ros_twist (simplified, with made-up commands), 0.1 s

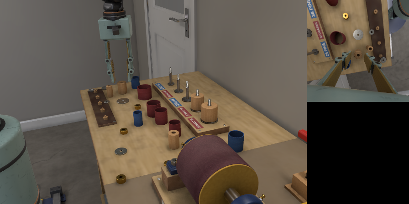R 295 -524 879, 0 0 -100, 34 94 0, 55. Base. Camera -929 -314 1300, 88 -24 -41, -29 -95 -6

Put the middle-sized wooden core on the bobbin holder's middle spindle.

twist: {linear: {x: 0.001, y: 0.002, z: -0.079}, angular: {x: 0.00, y: 0.00, z: 0.00}}
gripper: {position: 0.055}
cmd_vel: {linear: {x: 0.000, y: 0.000}, angular: {z: 0.00}}
